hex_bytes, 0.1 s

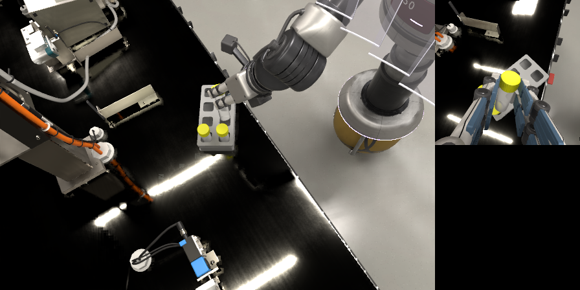R -68 626 388, -51 80 30, 77 27 59, 29. Camera 807, -12 91 38, 99 13 0

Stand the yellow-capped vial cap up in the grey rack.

82D8558367E78C3789D9F
